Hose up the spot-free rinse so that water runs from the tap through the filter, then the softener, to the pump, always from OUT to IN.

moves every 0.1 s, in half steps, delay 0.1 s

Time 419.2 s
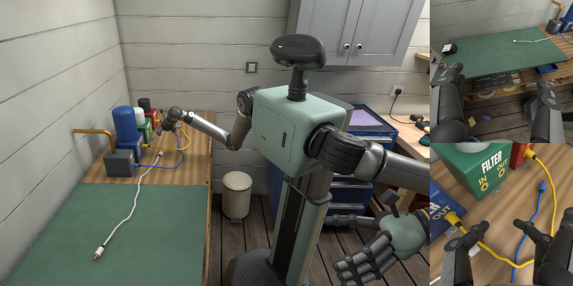C531 R425682592461576553572489568043t500468645i523602629m500529646r477602629e526677557 L562609338414550513523515596126t500576645i523426647m500426647r477426647e672611374

R516506603502530502500
R516508603502532502500
R515510601502532502500
R515512601502532502500
R515514601502534502500
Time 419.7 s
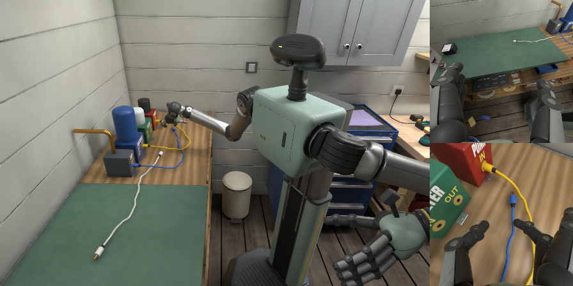C531 R430685622477575562589490545043t500468645i523602629m500529646r477602629e526669569 L562609338414550513523515596126t500576645i523426647m500426647r477426647e672611374

R514518582500530500500
R508520553500524500500
R503516525502514500500
R503506507502506500500
hold
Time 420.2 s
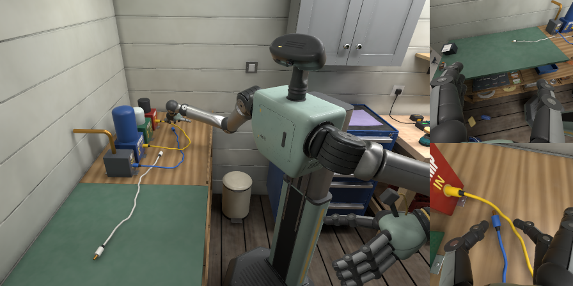C531 R433690641492574566597491522043t500468645i523602629m500529646r477602629e521661577 L562609338414550513523515596126t500576645i523426647m500426647r477426647e672611374

hold
hold
hold
hold
R497498493
hold
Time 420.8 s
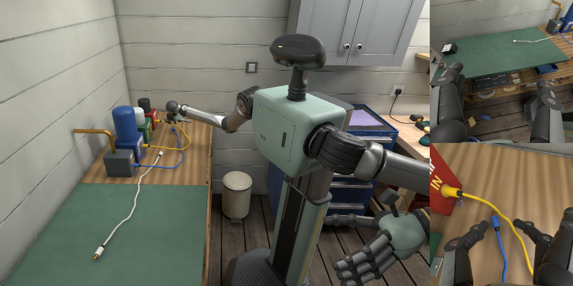C531 R433690641493574567597491521043t500468645i523602629m500529646r477602629e522661577 L562609338414550513523515596126t500576645i523426647m500426647r477426647e672611374

R499498496
hold
hold
R496512501500496500500
R491528506500492500500t500502500m500499500
R488546510502488502500t500503499m500496499
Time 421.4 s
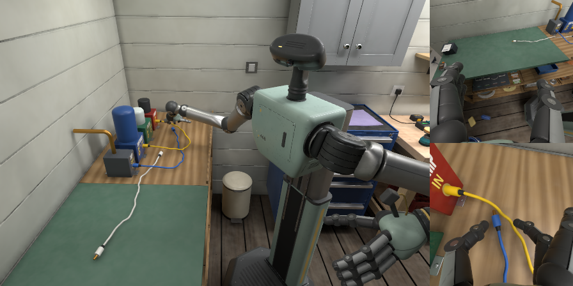C531 R432691641492574566597491522043t500468645i523602629m500529646r477602629e521661577 L562609338414550513523515596126t500576645i523426647m500426647r477426647e672611374

R486556509502486502500t500511497i500496503m500484496r500497503
R493550505500490500500t500503500i500500499m500498500r500501500
R498534502t500504501i500501499m500498502
R500522498t500501501m500500501r500501499
R500514498t500510497i500499502m500484495r500497502e499506494
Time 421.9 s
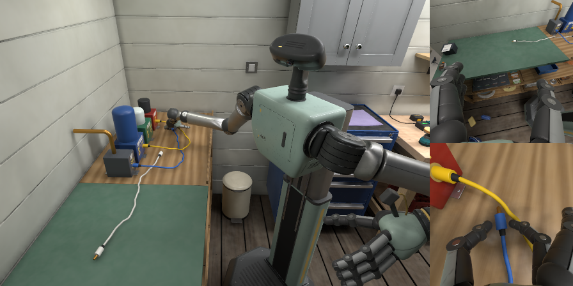C531 R429704643486574565595491531030t500474644i523601630m500522645r477603629e522663575 L562609338414550513523515596126t500576645i523426647m500426647r477426647e672611374

R500506498t500501500i500501500m500500501r500501499e499506494
Rt500504499i500499501m500495499r500502498
Rt500498502i500501499m500508503
Rm500502502
R502502498t500502501i500502498m500498501
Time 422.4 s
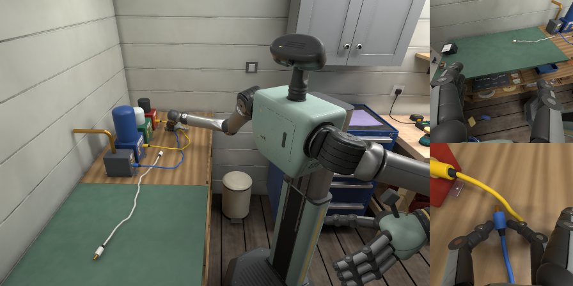C531 R429706643485574566595492531021t500478644i523601631m500517645r477599632e522664575 L562609338414550513523515596126t500576645i523426647m500426647r477426647e672611374

Rt500503501
Rt500504501m500495500
Rt500502500m500499500
Rt500513495i500501499m500479491r500502498
Rt500527487i500498502m500461477r500499501
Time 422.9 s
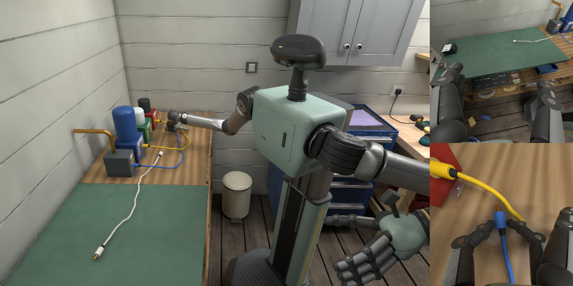C531 R429706643485574566595492531020t500480645i523600631m500517647r477599632e522664574 L562609338414550513523515596126t500576645i523426647m500426647r477426647e672611374

Rt500535480i500495504m500452464r500496503
Rt500533481i500493505m500454466r500494505
Rt500532482i500493505m500455467r500493505
Ri500493505m500455468r500493505
Ri500493504m500455467
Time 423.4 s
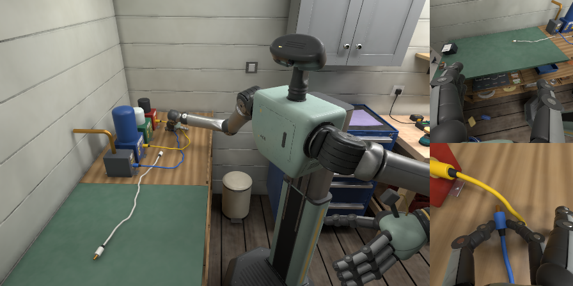C531 R429706643485574566595492531014t500482644i523593637m500514646r477594637e522664575 L562609338414550513523515596126t500576645i523426647m500426647r477426647e672611374

Ri500493504r500495503
R502498498t500533481i500495503m500454465
R501476494500494500500i500494503m500453464r500497502
R498452487500486500500t500531482i500494503m500455467r500496502
R495444473500476500500t500526487i500494503m500461475r500495503
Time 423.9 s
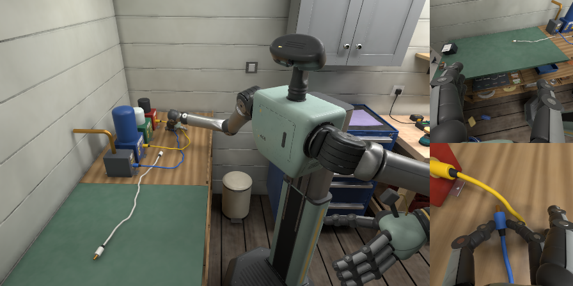C531 R429704642484574565594491532014t500482644i523584642m500514646r477587641e523664574 L562609338414550513523515596126t500576645i523426647m500426647r477426647e672611374

R494452460502468498500t500521491i500493503m500468482r500495503
R492464456502464498500t500519492m500470484r500496502
R490474455500464500500t500523490i500497501m500465480r500499500
R489484453500464500500t500527487m500461476
R487492451500464498500t500530484i500501499m500457471r500500499
